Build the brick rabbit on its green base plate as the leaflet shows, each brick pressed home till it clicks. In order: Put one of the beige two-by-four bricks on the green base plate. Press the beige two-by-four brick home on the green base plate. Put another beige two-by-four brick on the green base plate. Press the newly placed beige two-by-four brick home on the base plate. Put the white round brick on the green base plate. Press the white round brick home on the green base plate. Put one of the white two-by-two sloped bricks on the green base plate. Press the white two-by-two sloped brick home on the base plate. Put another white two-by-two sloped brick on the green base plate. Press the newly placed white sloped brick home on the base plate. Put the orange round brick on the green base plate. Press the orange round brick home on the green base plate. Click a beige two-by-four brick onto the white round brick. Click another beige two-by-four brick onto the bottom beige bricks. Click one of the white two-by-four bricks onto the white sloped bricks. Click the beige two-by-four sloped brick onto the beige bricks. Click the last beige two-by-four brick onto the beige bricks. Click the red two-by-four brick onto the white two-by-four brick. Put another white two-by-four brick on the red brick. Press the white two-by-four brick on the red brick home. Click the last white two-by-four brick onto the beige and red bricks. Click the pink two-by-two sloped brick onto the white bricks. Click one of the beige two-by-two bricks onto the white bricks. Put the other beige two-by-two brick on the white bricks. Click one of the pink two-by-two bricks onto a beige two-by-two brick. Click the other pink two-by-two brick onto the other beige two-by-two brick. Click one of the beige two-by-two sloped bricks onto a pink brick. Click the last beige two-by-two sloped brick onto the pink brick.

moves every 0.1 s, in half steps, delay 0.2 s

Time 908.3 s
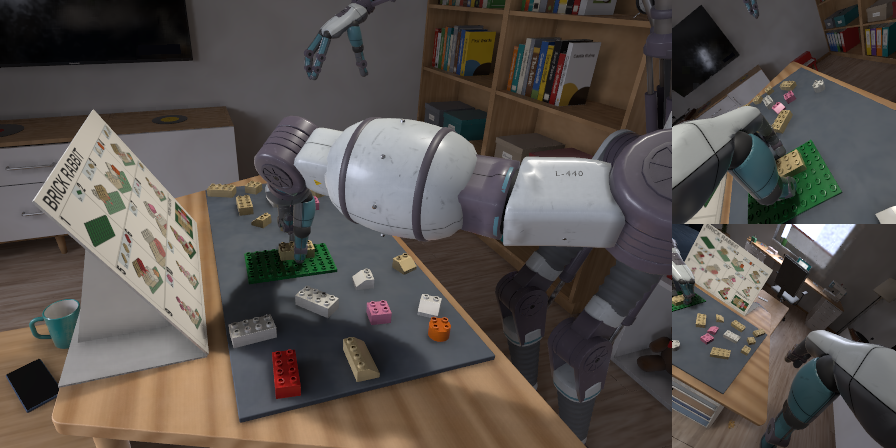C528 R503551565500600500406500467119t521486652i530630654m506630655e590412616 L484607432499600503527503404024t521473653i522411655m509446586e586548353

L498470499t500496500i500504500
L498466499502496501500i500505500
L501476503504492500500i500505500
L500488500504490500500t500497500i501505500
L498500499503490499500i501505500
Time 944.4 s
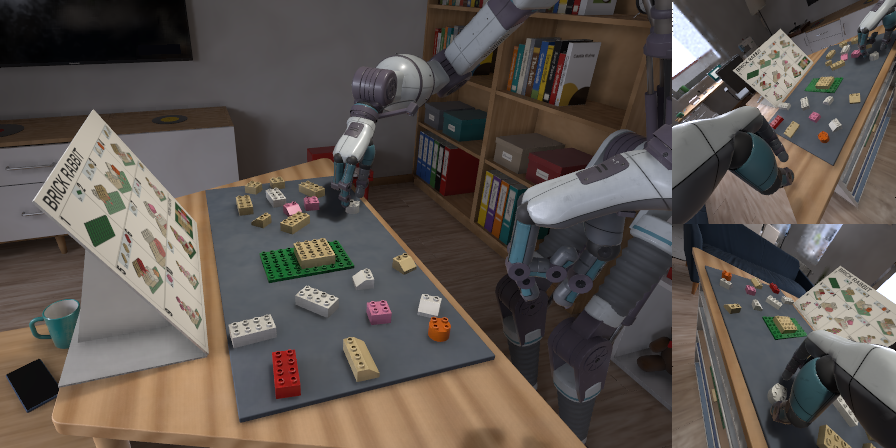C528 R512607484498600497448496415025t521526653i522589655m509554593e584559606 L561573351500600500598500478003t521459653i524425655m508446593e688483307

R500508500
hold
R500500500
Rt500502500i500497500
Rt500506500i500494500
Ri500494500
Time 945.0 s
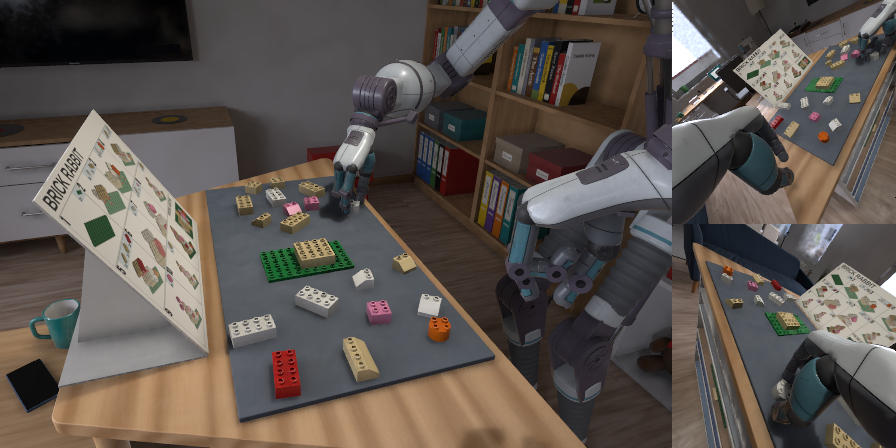C528 R512609484498600497448496415025t521526653i522589655m509554593e585559605 L561573351500600500598500478003t521459653i524425655m508446593e688483307

Rt500505500i501493500
Rt500505500i501493500
Ri501494500
Rt501503499i501495499
Rt501510497i502489496m500500497
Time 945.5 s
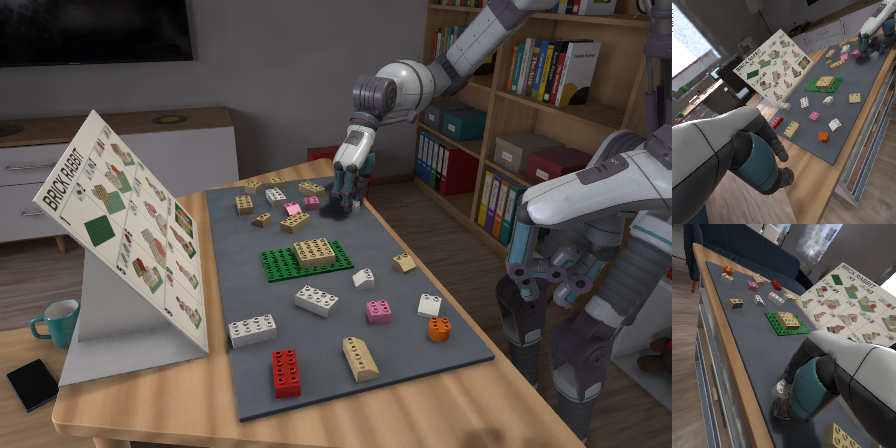C528 R512609484498600497448496415015t521533654i523581656m509554593e585559605 L561573351500600500598500478003t521459653i524425655m508446593e688483307

Rt502518495i503482494m500499496
Rt502520495
Ri502482495m500500496
Rm500500496
Rm500500496
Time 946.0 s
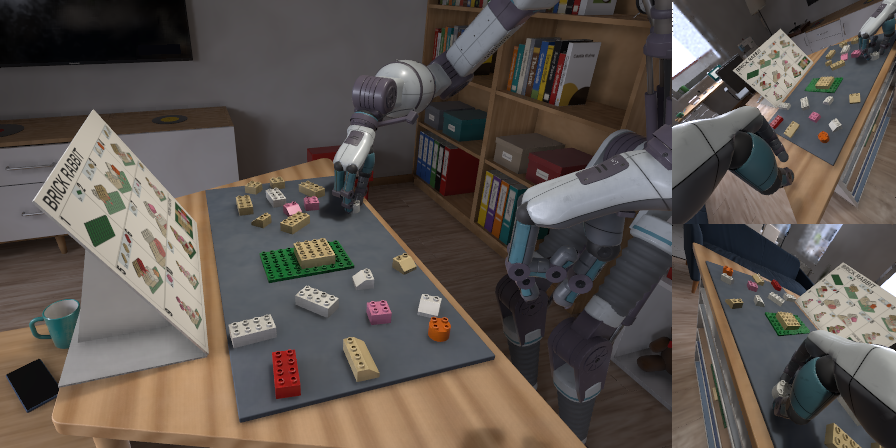C528 R512609484498600497448496415013t521534653i524579655m509554588e585559605 L561573351500600500598500478003t521459653i524425655m508446593e688483307

Rm500500496
hold
Rm500500496
hold
Rm500501497
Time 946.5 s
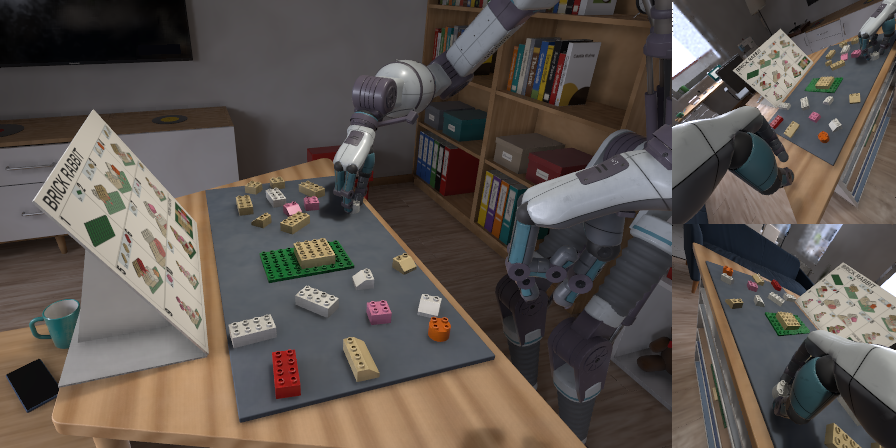C528 R512609484498600497448496415013t521534653i523579655m509554583e585559605 L561573351500600500598500478003t521459653i524425655m508446593e688483307

R500498500
hold
hold
hold
R499486497500498500500
R497472489500494500500
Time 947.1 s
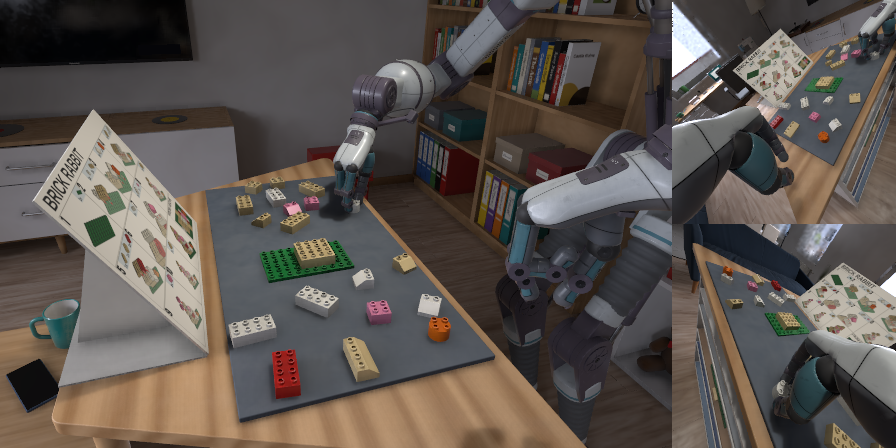C528 R512609484498600497448496415013t521534653i523579655m509555579e585559605 L561573351500600500598500478003t521459653i524425655m508446593e688483307

R493468467500482500500
R492478441501470498500
R488482418501458498500
R487482404500450500500
R485484395498446499500
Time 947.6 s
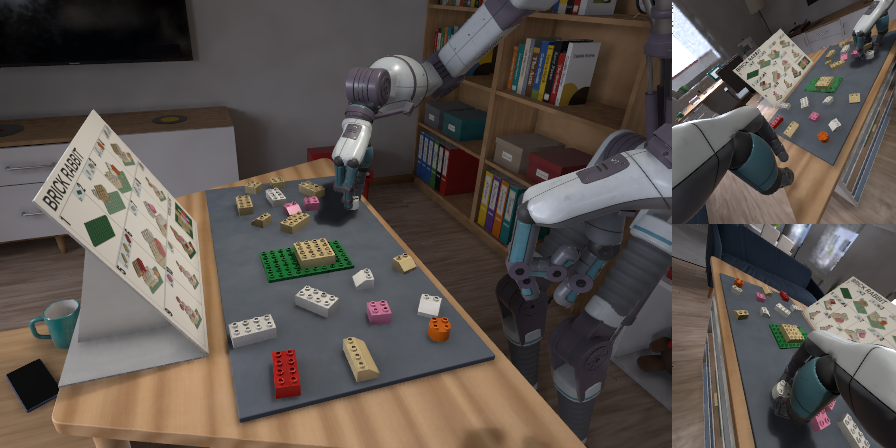C528 R511603473499600497465497406013t521534653i523579655m509555579e573560598 L561573351500600500598500478003t521459653i524425655m508446593e688483307

R487486392498444499500e413524392
R487488392498444499500
R488490397498448499500
R488494411499454497500
R491498426501462498500
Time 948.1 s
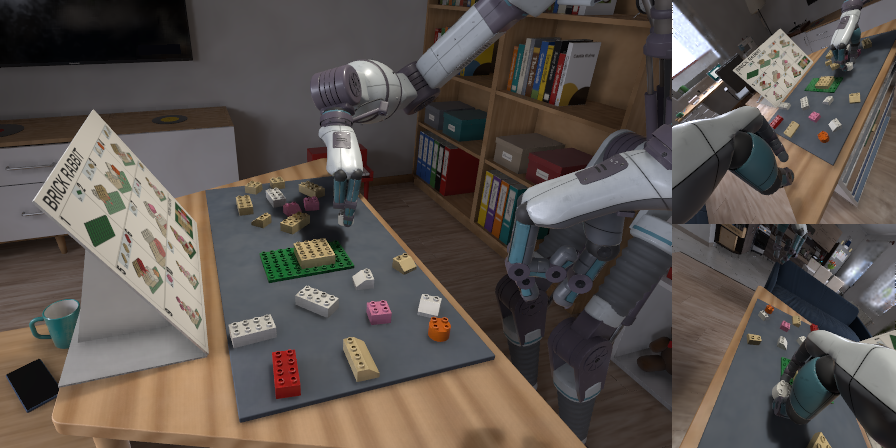C528 R507600447500600497512497401013t521534653i523579655m509555579e552565573 L561573351500600500598500478003t521459653i524425655m508446593e688484307

R493502443500470500500
R496506459500480500500
R498504478498490499500
hold
hold
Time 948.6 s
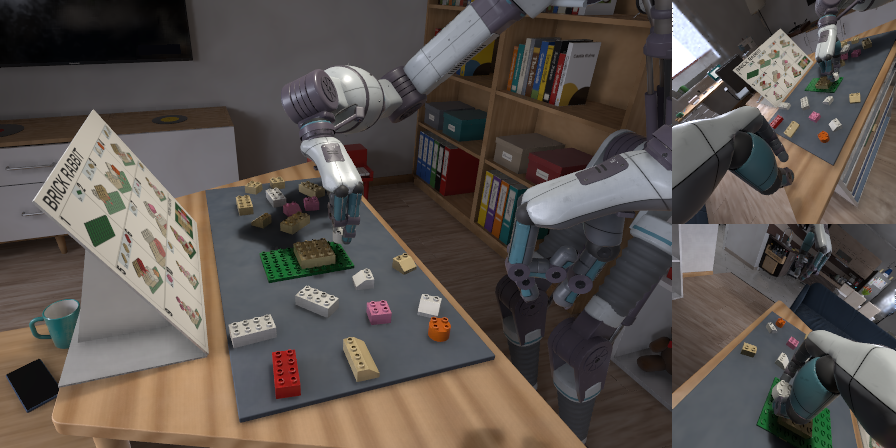C528 R505601434502600497535497406013t521534653i523579655m509555579e543565556 L561573351500600500598500478003t521459653i524425655m508446593e688483307

R499500502
hold
hold
R500502500
hold
hold
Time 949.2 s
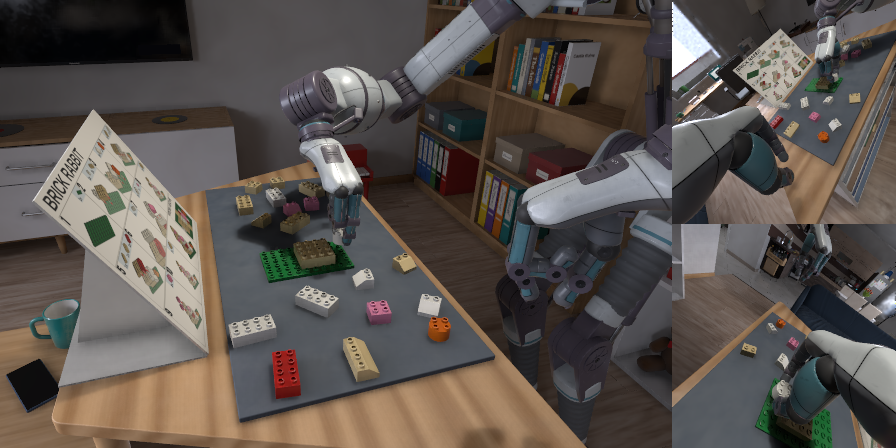C528 R505601434502600497535496406013t521534653i523579655m509555579e543565557 L561573351500600500598500478003t521459653i524425655m508446593e688483307

hold
R496502503500498500500
R494506503500496500500
R495514504
R499520502t504519495m500501499
R499524502
